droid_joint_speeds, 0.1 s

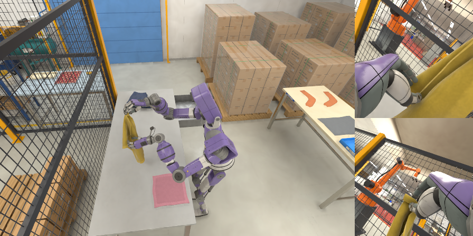R joints 80 20 -23 102 36 -60 17, 593 -57 1455, 75 40 -53, 47 25 85, 0, tips 17 46 121, 21 60 126, 4 60 126, -12 53 122. L joints 61 11 -46 104 -8 -77 124, 605 -28 1222, 70 -63 -34, -67 -74 -1, 26, tips 15 -27 124, 21 -67 126, 4 -67 125, -13 -68 122. Torso joints 527. Base. Camera 369 895 2262, -8 -73 -68, -99 11 1

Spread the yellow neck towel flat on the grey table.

[0.00, 0.00, 0.00, 0.00, 0.00, 0.00, 0.00, 1.00, 0.000, 0.000, 0.000, 0.000, 0.000, 0.000, 0.000, 0.000, 0.000, 0.000, 0.000, 0.000, 0.00, 0.00, 0.00, 0.00, 0.00, 0.00, 0.00, 0.73, 0.000, 0.000, 0.000, 0.000, 0.000, 0.000, 0.000, 0.000, 0.000, 0.000, 0.000, 0.000, 0.000, 0.000, 0.000, 0.00]
